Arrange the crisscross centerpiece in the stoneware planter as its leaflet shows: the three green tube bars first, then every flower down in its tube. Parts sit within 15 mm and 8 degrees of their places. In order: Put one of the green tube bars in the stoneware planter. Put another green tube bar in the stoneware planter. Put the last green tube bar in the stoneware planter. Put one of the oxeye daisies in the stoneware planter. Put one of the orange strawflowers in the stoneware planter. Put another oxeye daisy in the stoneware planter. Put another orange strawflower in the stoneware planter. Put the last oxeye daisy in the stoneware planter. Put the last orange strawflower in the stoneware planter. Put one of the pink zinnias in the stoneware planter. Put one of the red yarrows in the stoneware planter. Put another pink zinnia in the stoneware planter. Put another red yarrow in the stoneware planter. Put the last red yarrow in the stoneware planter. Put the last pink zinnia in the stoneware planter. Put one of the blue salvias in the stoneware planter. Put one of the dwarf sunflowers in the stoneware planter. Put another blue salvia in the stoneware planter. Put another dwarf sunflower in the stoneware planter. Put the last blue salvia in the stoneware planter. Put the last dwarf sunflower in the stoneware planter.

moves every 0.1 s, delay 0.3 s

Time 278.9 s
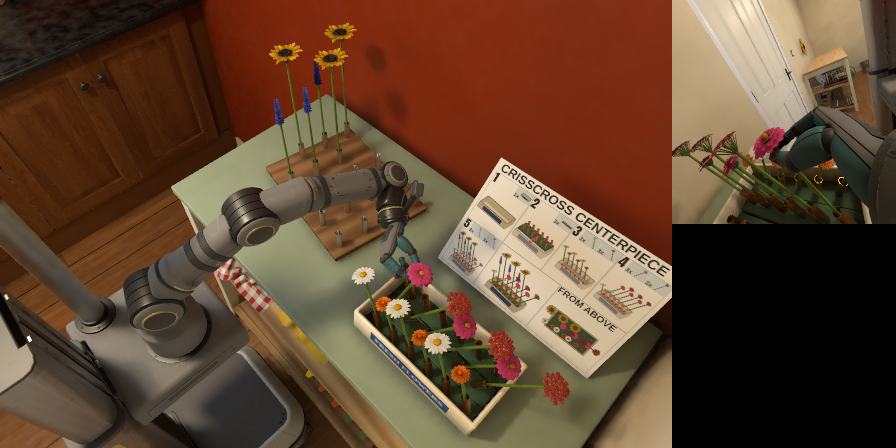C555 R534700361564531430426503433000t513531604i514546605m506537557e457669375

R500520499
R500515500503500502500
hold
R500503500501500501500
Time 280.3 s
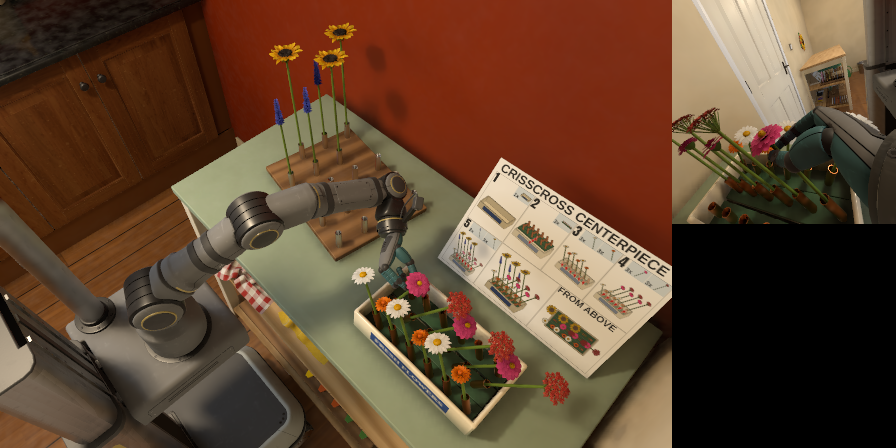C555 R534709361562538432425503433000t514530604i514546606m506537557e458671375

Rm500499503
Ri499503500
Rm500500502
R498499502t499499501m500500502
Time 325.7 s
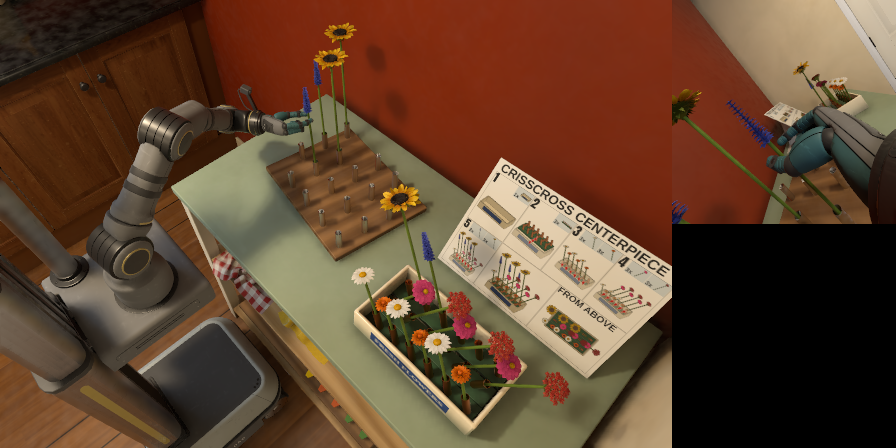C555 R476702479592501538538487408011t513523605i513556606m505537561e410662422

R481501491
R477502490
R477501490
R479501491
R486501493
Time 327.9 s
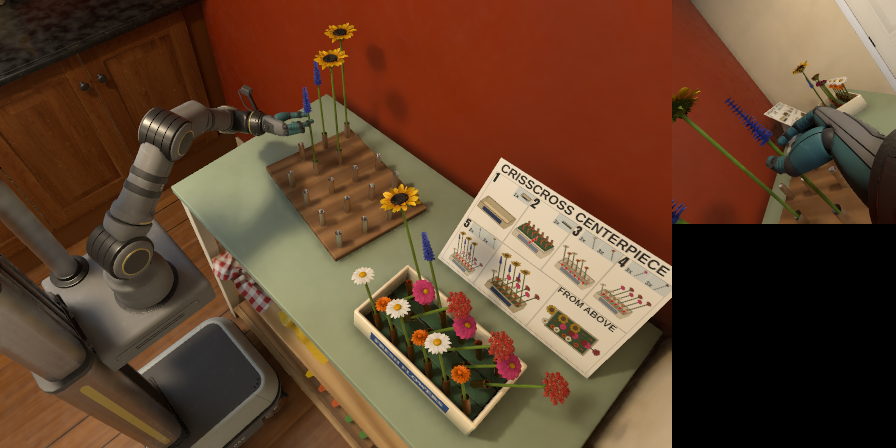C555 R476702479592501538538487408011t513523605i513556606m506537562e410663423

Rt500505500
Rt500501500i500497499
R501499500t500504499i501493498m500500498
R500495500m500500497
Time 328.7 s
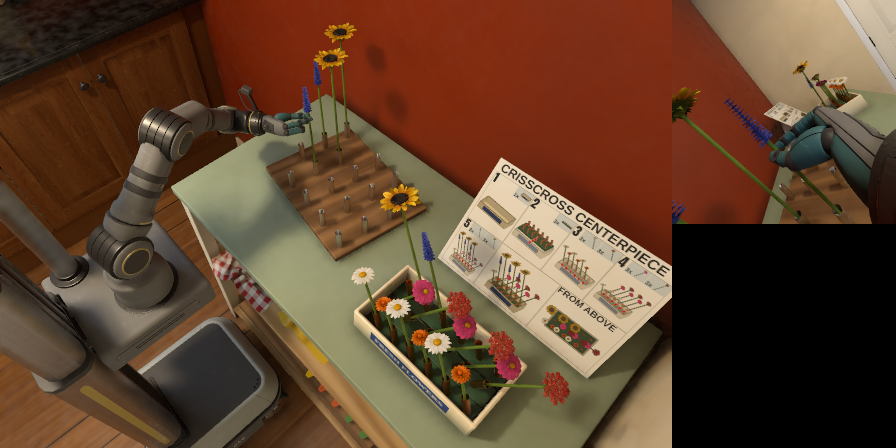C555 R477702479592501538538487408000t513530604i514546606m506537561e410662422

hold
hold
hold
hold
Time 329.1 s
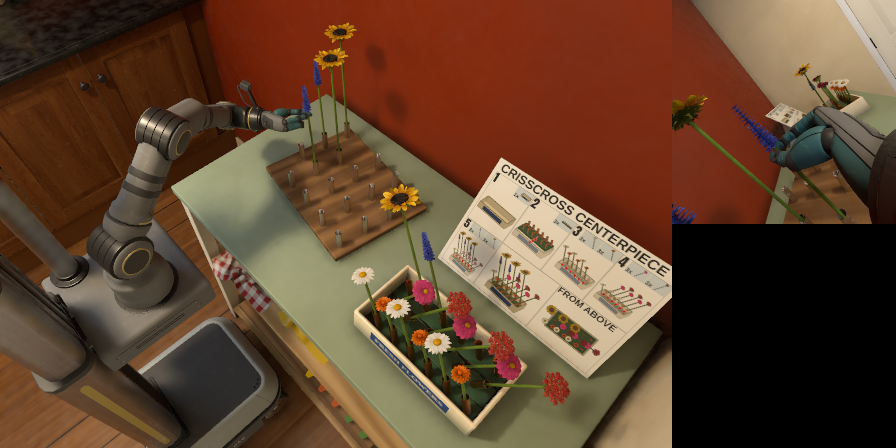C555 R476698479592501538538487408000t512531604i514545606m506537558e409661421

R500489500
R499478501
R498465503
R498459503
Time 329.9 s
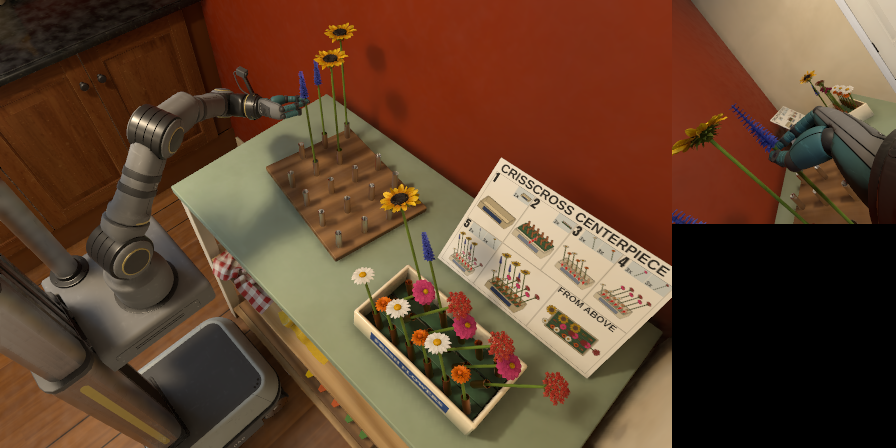C555 R475688480592501538538487408000t513530604i514545605m506537558e407658419

R524497456495509491500
R530501445496509491500
R533504438496509491500
R534506435496508492500
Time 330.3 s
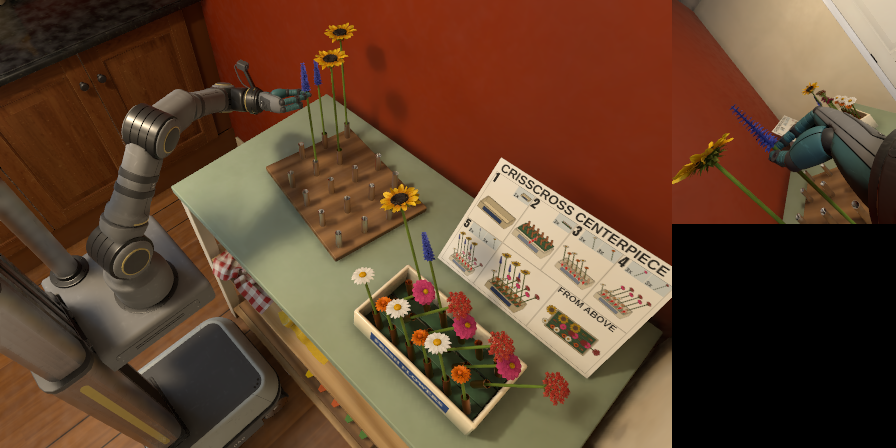C555 R478682475594497533532482407000t513530604i514545605m506537558e406656417

R534507434496508493500
R534508434496508493500
R535507434497507494500
R535507434497506494500
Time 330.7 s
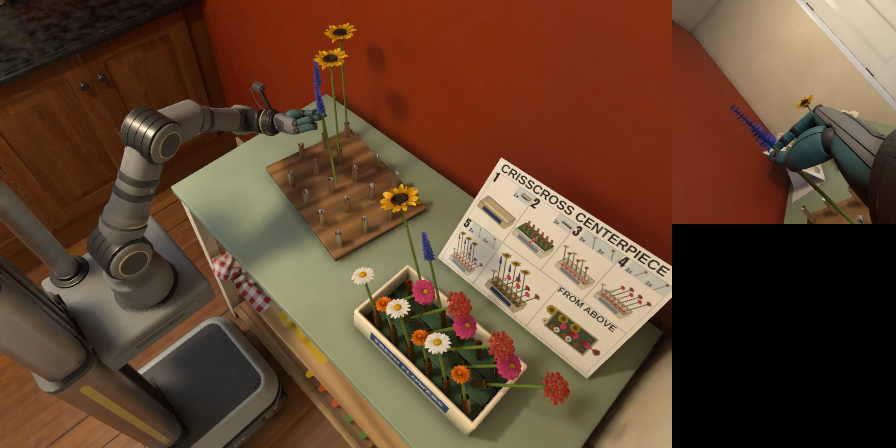C555 R488683456596489525521475406000t513530604i514545605m506537558e408653412

R535507434497506495500
R534508434497505495500
R534509434498505495500
R534509434498505495500e520506484
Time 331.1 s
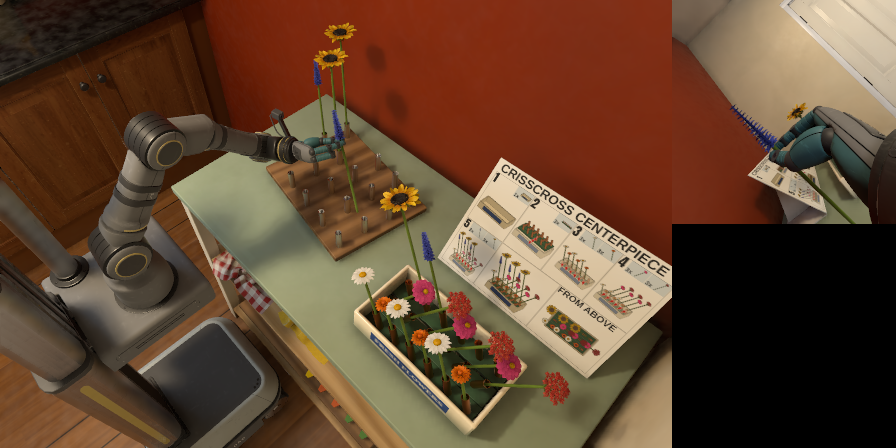C555 R499685436597483518513471405000t513530604i514545605m506537558e412652407

R534510435498505496500
R532511438498505496500
R527512448498504497500
R521512461498503497500
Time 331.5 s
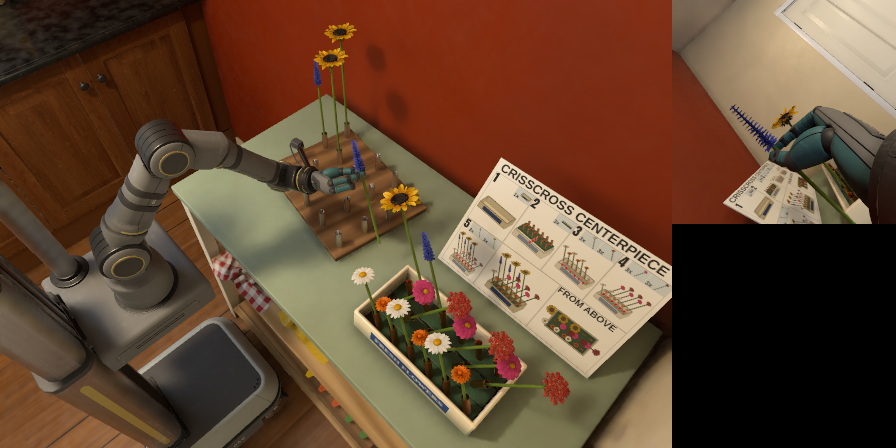C555 R510687415597478514506467406000t513530604i514545605m506537558e417654403

R513509476
hold
hold
hold
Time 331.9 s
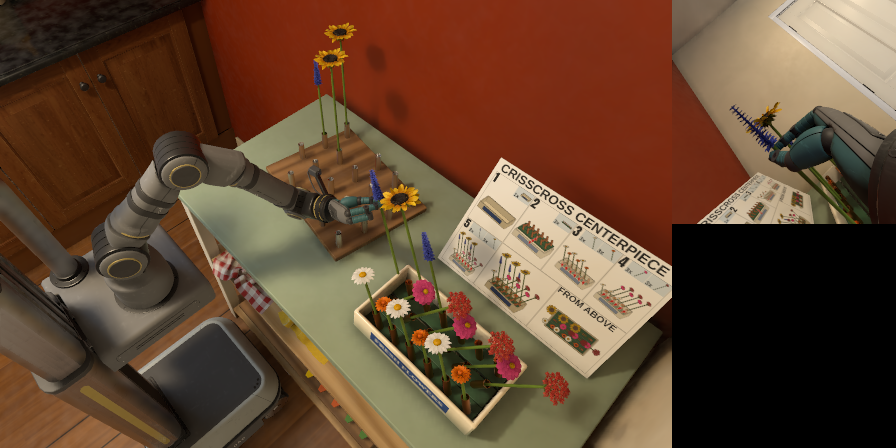C555 R518691399596474510501465406000t513530604i514545605m506537558e423657399

hold
hold
hold
R500500501
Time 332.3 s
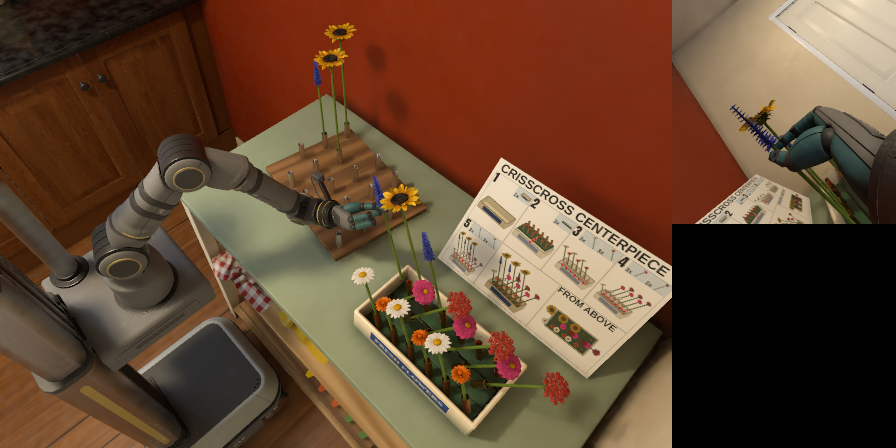C555 R519692397596474510500465406000t513530604i514545605m506537558e425659399

hold
R500500501
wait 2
R502502499500499498500
R503504498499499497500
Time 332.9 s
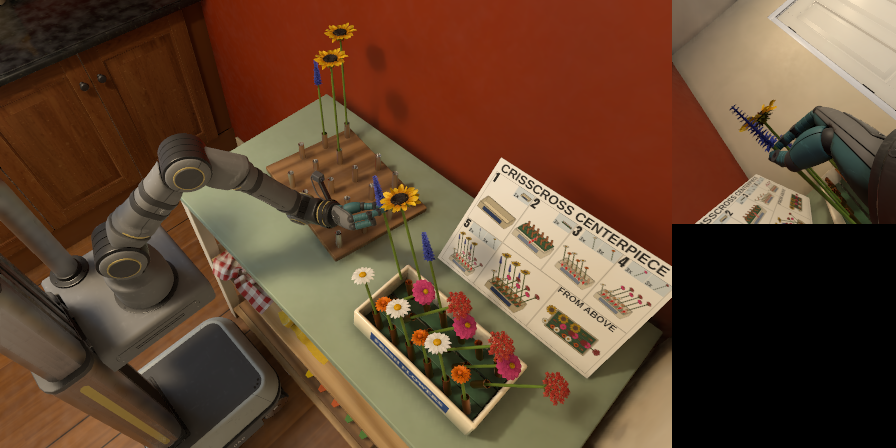C555 R519692397596474510500465406000t513530604i514545605m506537558e425659399

R505508496499499496500
R506510495499499496500
R506512494
R506514494
R507516493t499502499m500500499
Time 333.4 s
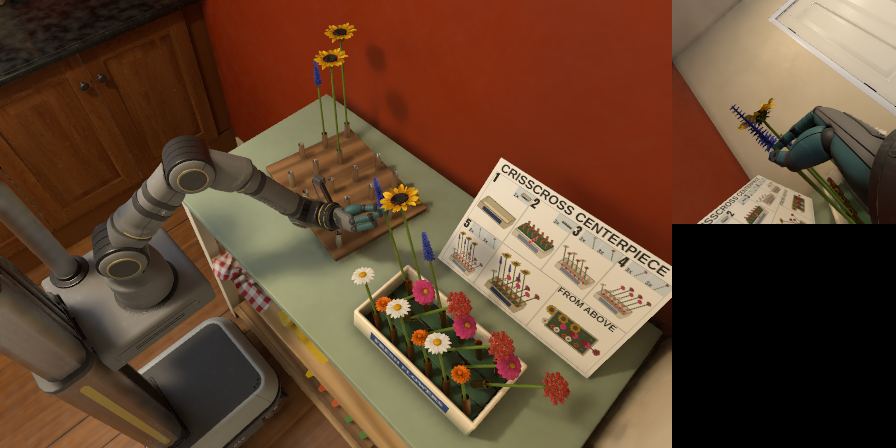C555 R520693396595471511500464407000t513530604i514545605m506537558e426660399

R507517492501500501500
R507514492502500502500t499502501i500500501m500500505
R505509494
Rt500503501i500499500
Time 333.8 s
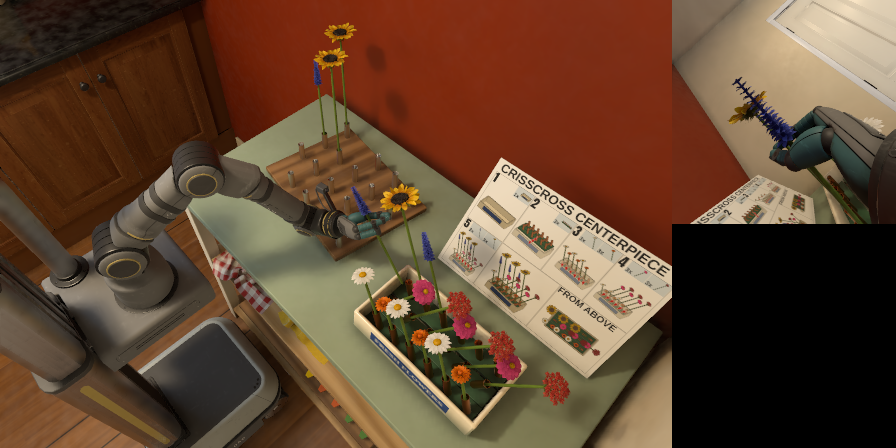C555 R522698395594469511500464407000t513532604i514542605m506537557e430664400

Rt500502500
Rt500504498i500495498m500500499
Rm500500497
Rt500505498i501495498
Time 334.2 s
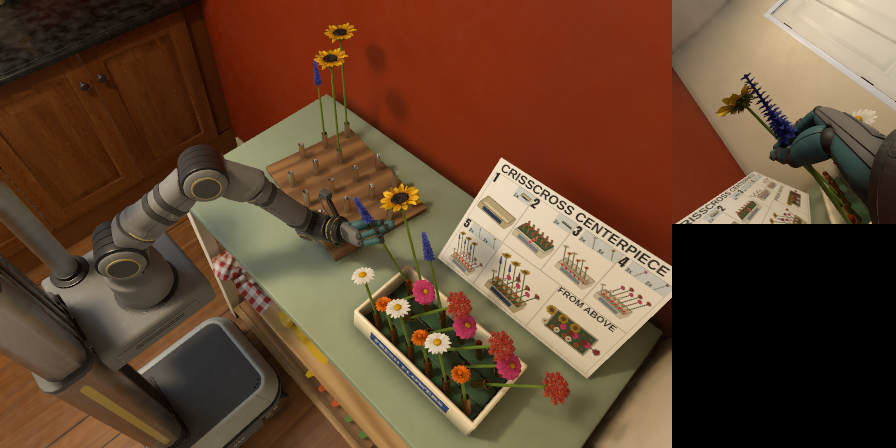C555 R524701393595471511500466406000t513533605i514543606m506537562e432666399

Rm500500497
hold
R500499500m500500498
R498494502
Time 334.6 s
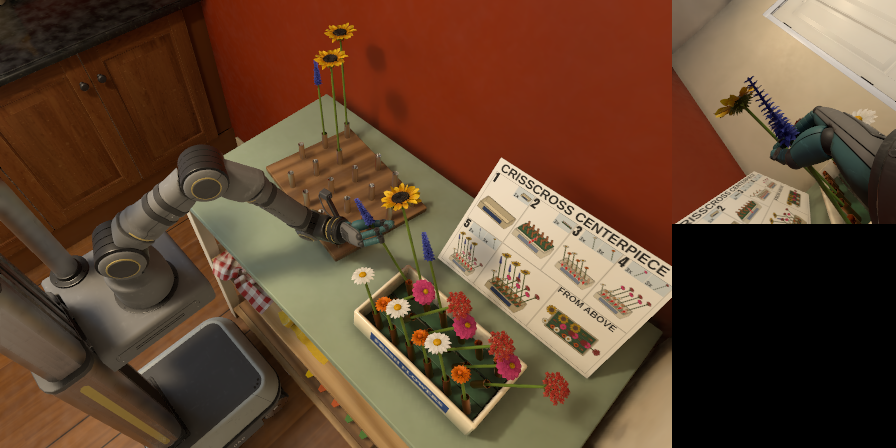C555 R524701393595471511500466406000t513533604i514542605m506537560e432666399

R497487504
R495480506
R494476506i501496499
R494474507t500504499
R494473507
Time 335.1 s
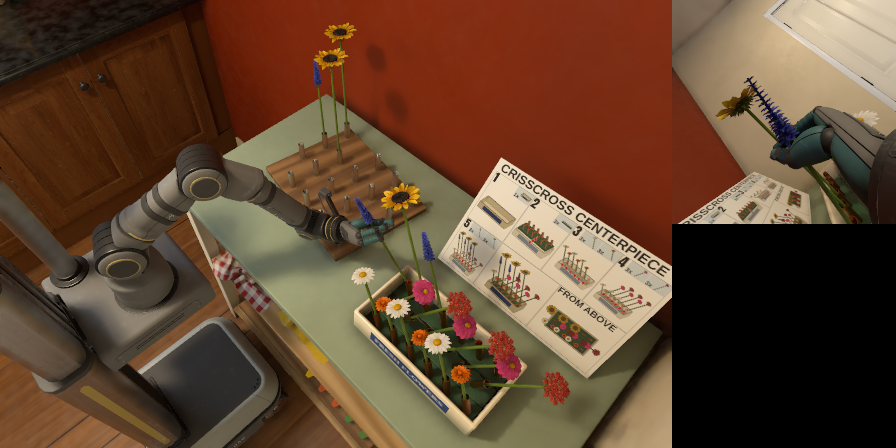C555 R523700393595471511500466406000t513533604i514542605m506537557e431665399

R494474507
R494476506
R495483505i500497499
hold
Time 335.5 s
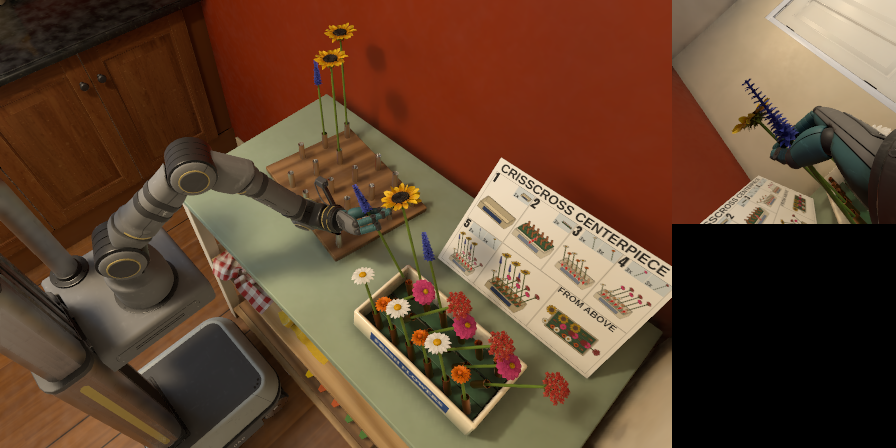C555 R521693395595471511500466406000t513533604i515542605m506537557e427660399

hold
Ri500496499
hold
hold
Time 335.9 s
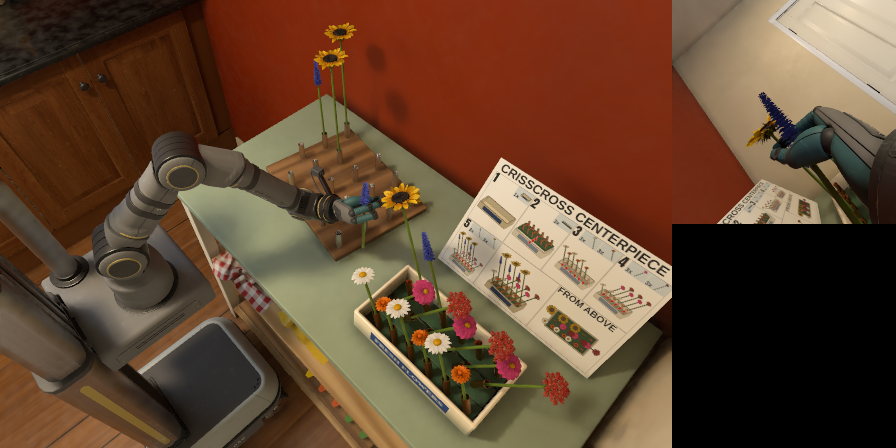C555 R519686397595471511500466406000t513533604i514543605m506537557e423656398

Rt501505499i501496499
hold
R501500499
hold
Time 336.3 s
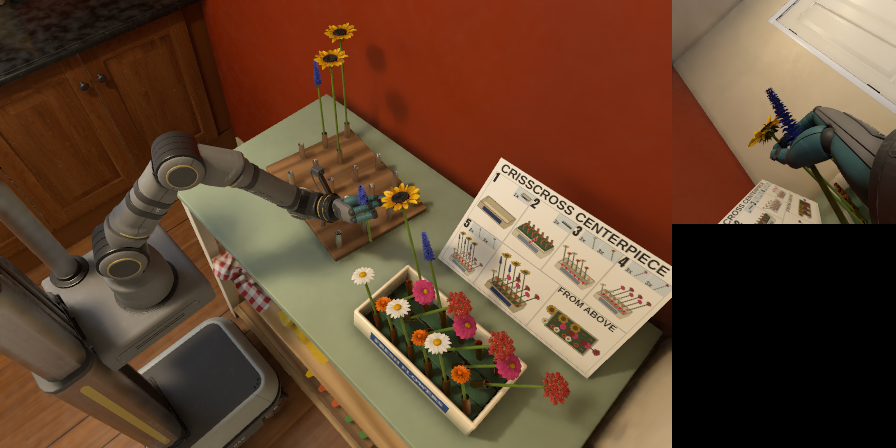C555 R519685397595471511500466406000t513533605i514542605m506537557e423656398

Ri500495498
hold
hold
hold
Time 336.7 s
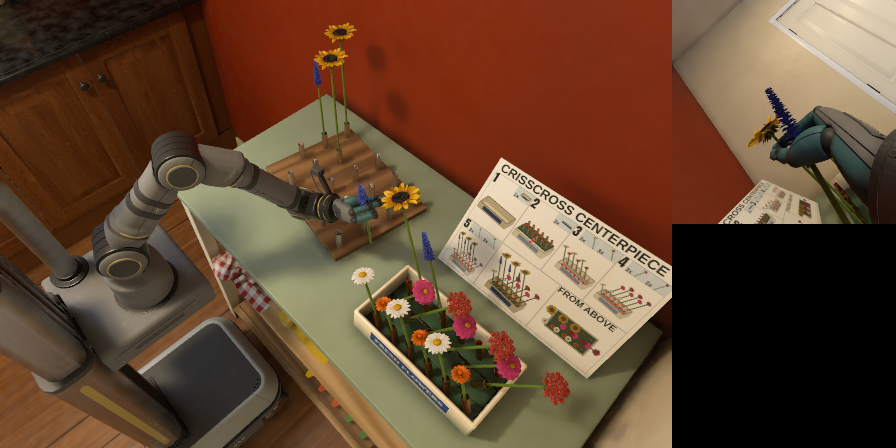C555 R520686397595471511500466406000t513533605i515542605m506537557e423656398

R496494504499500501500
R491489508498500502500
R486484512497500503500
R483483514496500503500
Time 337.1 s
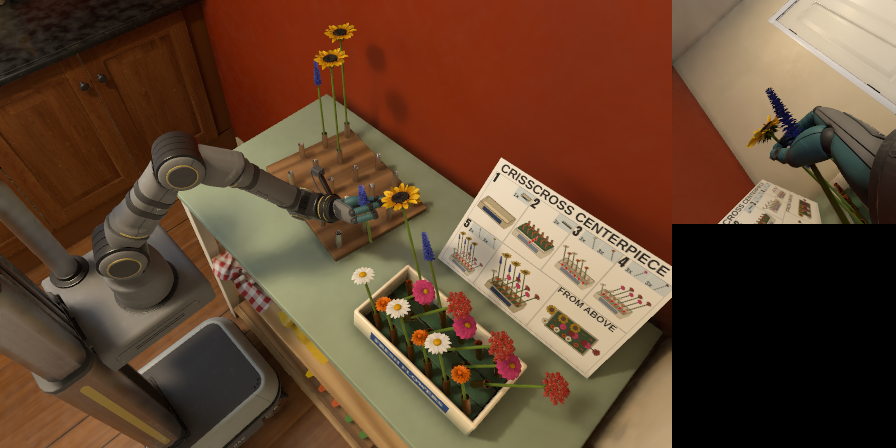C555 R520686397595471511500466406000t513533605i514542605m506537557e423656398

R481485516495500503500
R480489518495500503500
R479494519495500504500t500505498i501496499
R479497520495500504500
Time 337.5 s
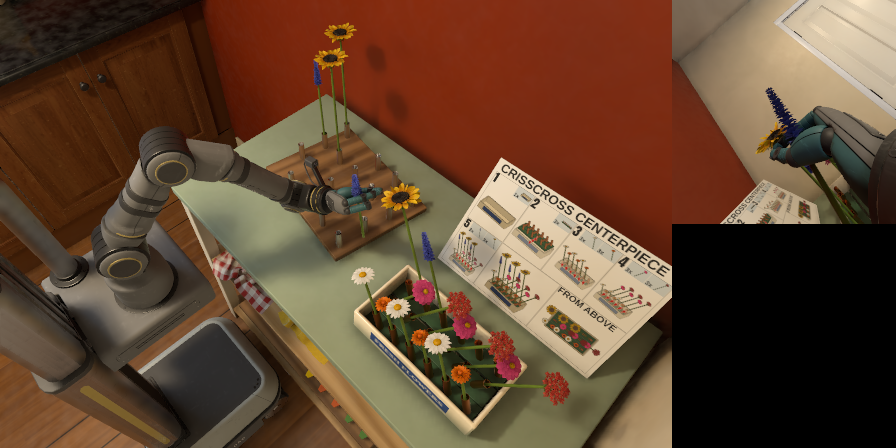C555 R515681400596474512501462407000t513533605i514542605m506537557e419653398

R479498519494500504500
R481499517495500504500
R487500512
R493500507498500501500
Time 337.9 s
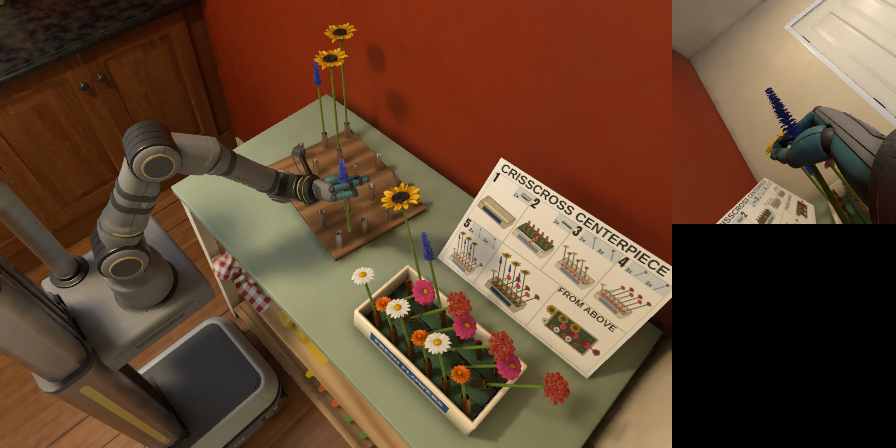C555 R509679406597479513503457410000t512534604i514542605m506537557e413650398

hold
hold
hold
R501503498
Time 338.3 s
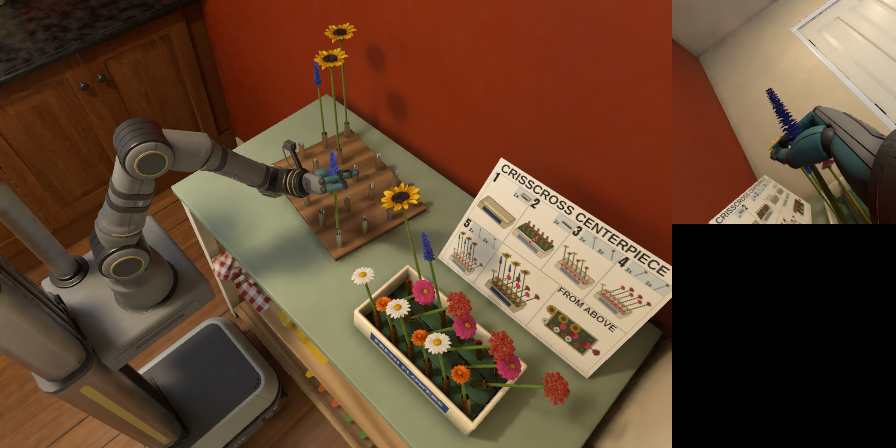C555 R504679410597482514504454411000t512533604i515542605m506537557e410648398

R501506497
R501509496
R501510497
R501510498
R501509499
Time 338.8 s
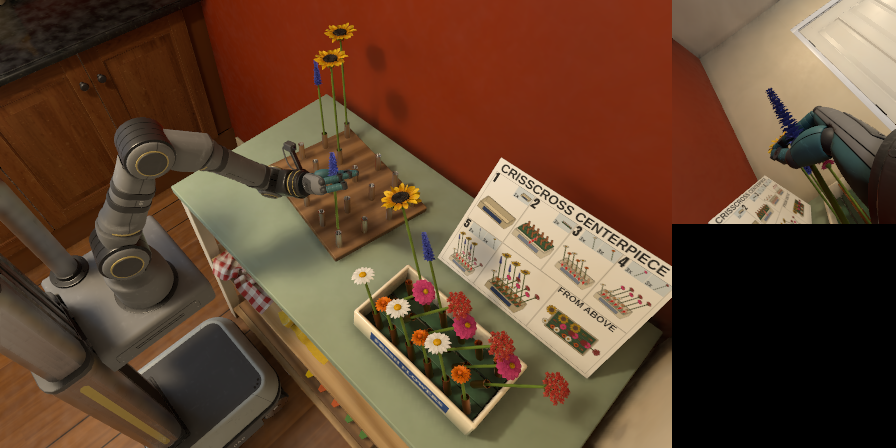C555 R504680410597482514504454412000t512533604i515542605m506537557e411648398

R501509500
R501508500
R501508500
R501507500
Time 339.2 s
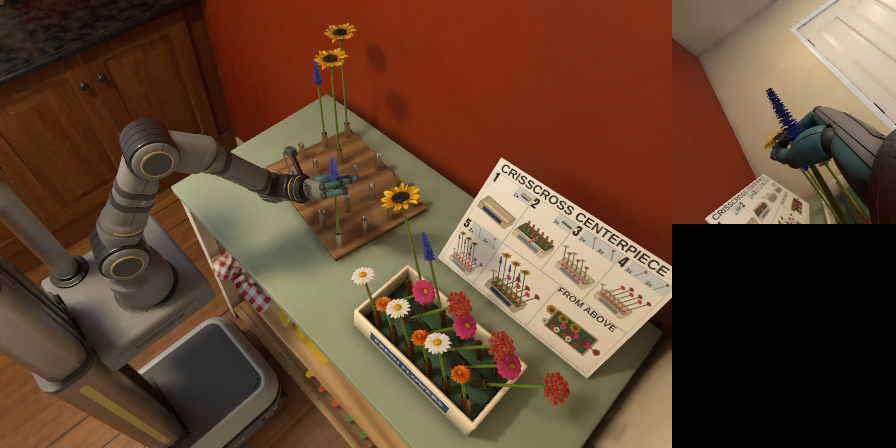C555 R504683409597482514504454412000t512533604i515542605m506537557e412649399

R501505500
R500503500
hold
hold
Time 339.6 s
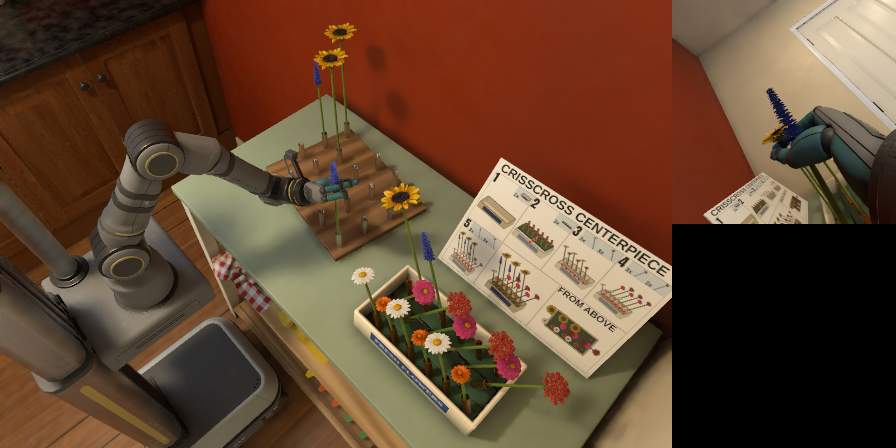C555 R505686409597482514504454412000t512533604i515542605m506537557e414650400

hold
R501500503498500500500
R501501506496500500500
R500502509495500500500
R500503511494500500500
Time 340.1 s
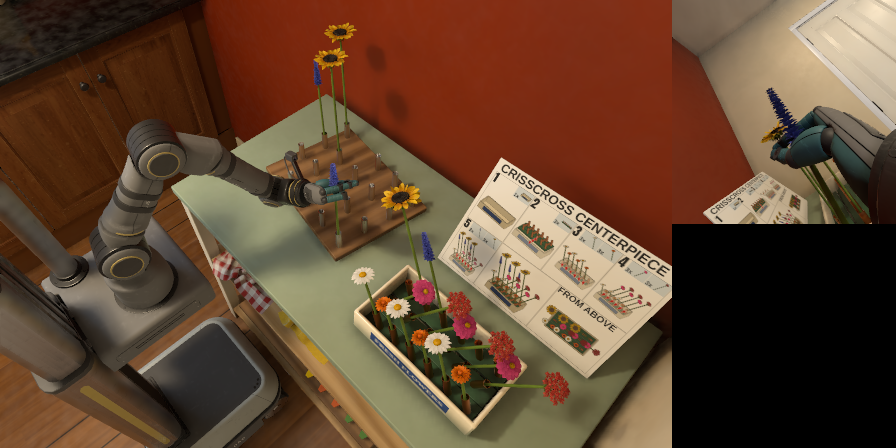C555 R505687409597482514504454412000t512533604i515542605m506537557e414651400

R500503511494501500500
R500503512494501500500
R500504511494500500500
R500506509495500500500
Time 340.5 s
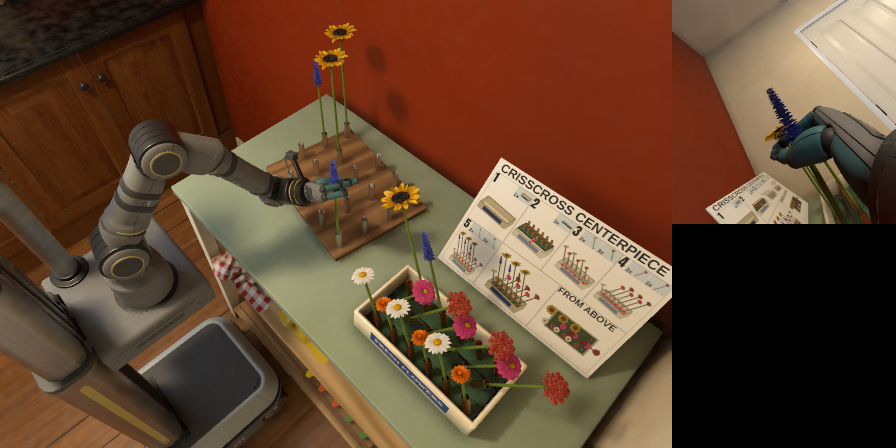C555 R505687412597482515504450414000t512533604i515542605m506537557e415652401

R501510505496500500500
R501514502
R502517500
R501518499
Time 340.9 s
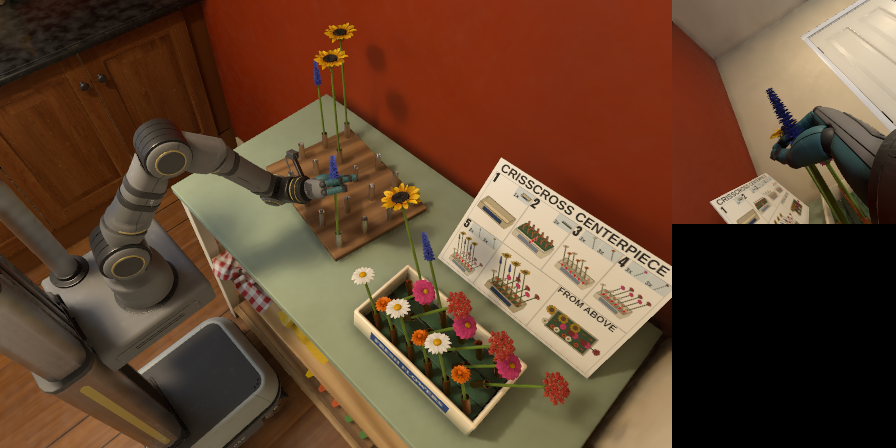C555 R504688415597483516504444417000t512533604i515542605m506537557e416653403

R501518498
R501517498
R501512499
R501507499
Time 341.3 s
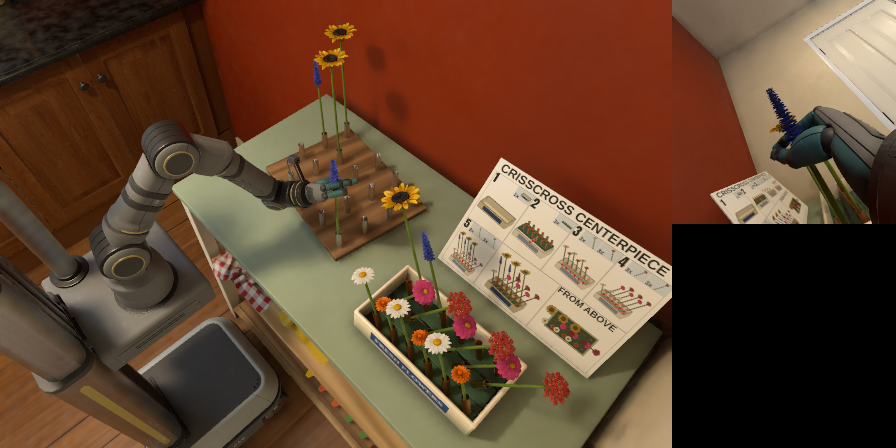C555 R505693416597483516503442418000t512533604i515542605m506537557e419656405

hold
hold
hold
hold
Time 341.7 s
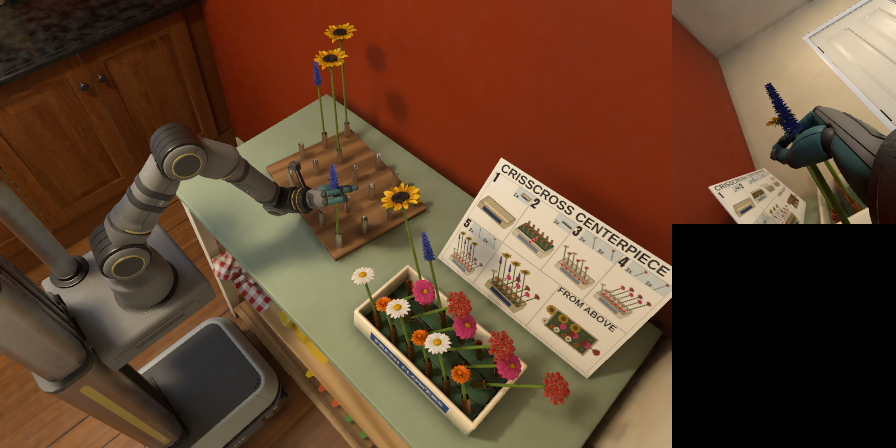C555 R505698415597483516503442418000t512533604i515542605m506537557e421658406

Rt501500500i499503501m500499503
Rt500486503i499515503m499500518
Rt499471502i499536501m498521540
Rt500466500i502539499m498541542
Rt501472497i503528497m499550527
Rt501480496i503513498
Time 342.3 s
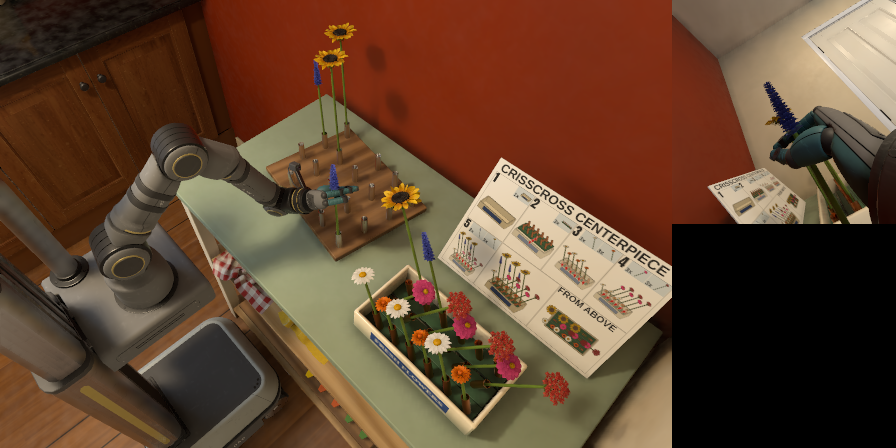C555 R505698415597484516503443418000t513530605i514547606m505535563e421658406

Ri503509497m500517500
Ri502506498m500507499
Rm500503500
hold
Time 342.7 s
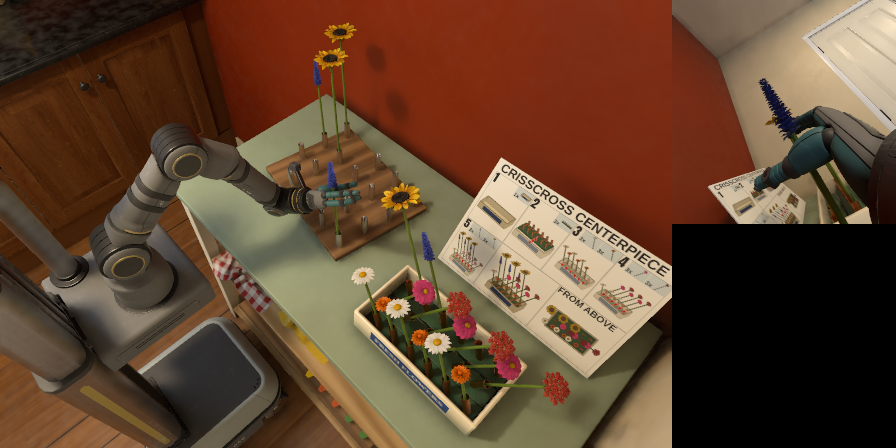C555 R505698415597484516503443418070t513498605i516582606m503579606e421658406

hold
R491500499
R482500497
R470500496
R464501494
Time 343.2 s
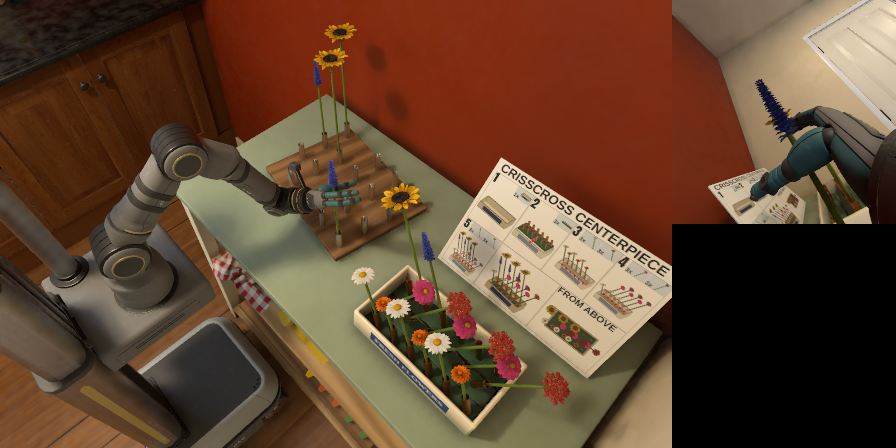C555 R505698415597483516503443418081t513489603i518589604m503590605e421658406

R460501494
R460501494
R462501494
R468501495
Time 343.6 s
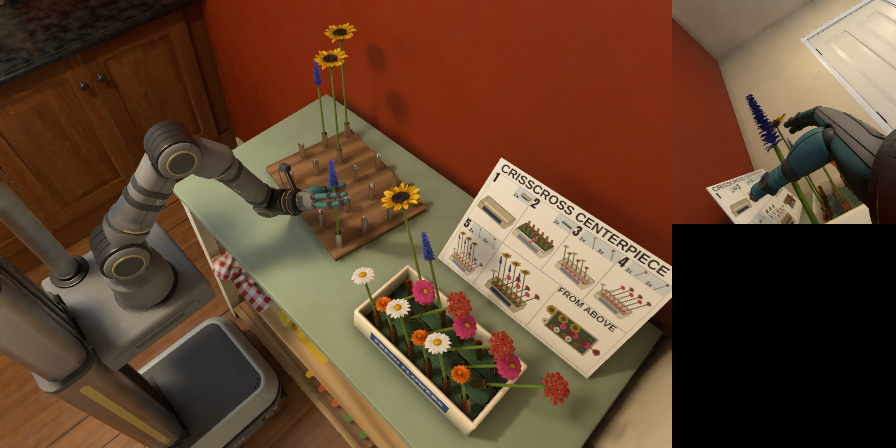C555 R497698414597484516504443418081t513489603i518589604m503590605e418656405

R478501497
hold
hold
hold
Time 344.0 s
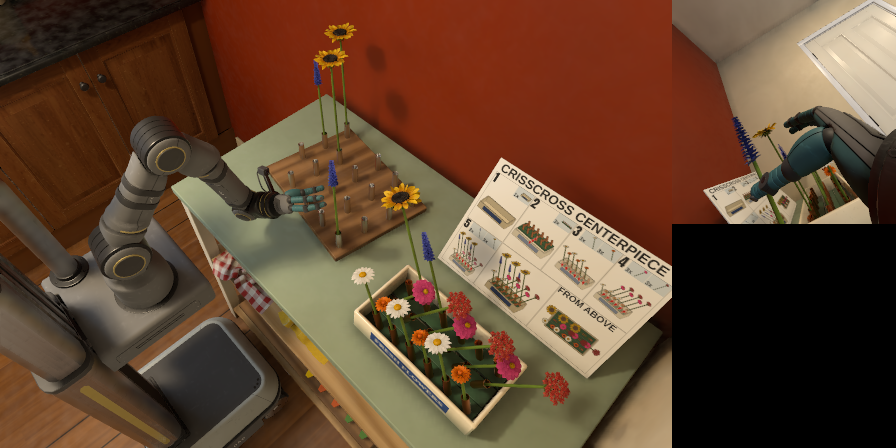C555 R485698412597484516504443418081t513489603i518589604m503589605e414653404

hold
Rm500499500
Ri499500500m500487500
Ri497500500m500460487
Ri496500500m501454470
Ri496500500m502466461
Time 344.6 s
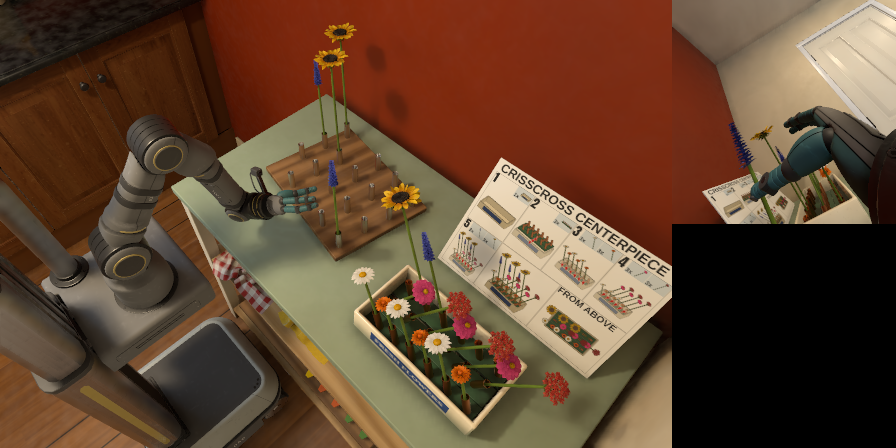C555 R482699412597484516503443418081t513489603i518589604m503589605e413652404

Rm502485470
hold
hold
hold
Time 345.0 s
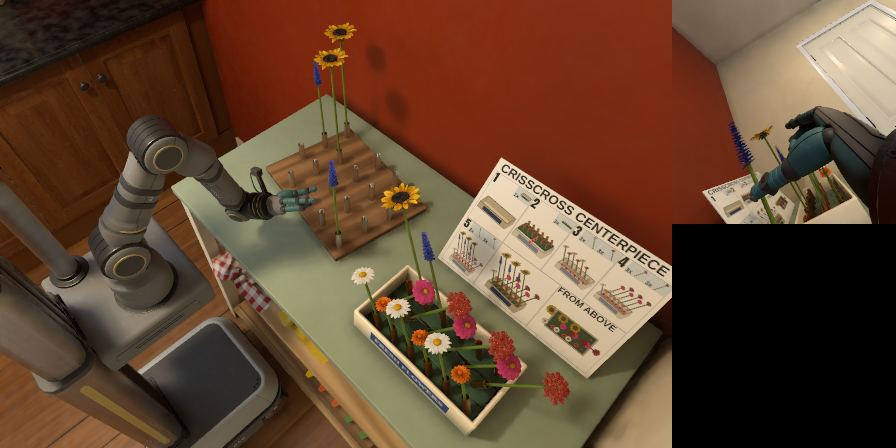C555 R482699412597483516503443418063t513489603i514589604m504541577e413652404

R499502501503500501500t500505501i500495501
R498504504507500503500t500511501i500489501
R496506507513501505500t500512501i500489501
R495507509518502507500t500513500i500488500
